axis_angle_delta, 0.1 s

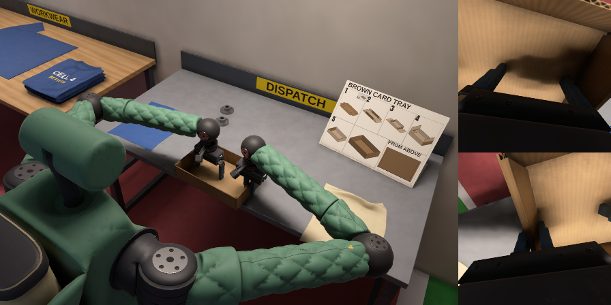R 650 -127 27, 0 2 -100, 4 100 2, 18. L 656 66 15, 0 0 -100, 5 100 0, 110. Base. Camera -215 -585 1054, 64 41 -65, 55 -83 2

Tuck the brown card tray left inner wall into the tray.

right position: 0.0 -0.2 0.0; rotation: -1.00 0.06 0.00 1.0; gripper: 1.0
left position: 0.0 0.0 -0.7; rotation: 0.40 0.49 -0.77 0.1
base: 0.0 0.0 0.0
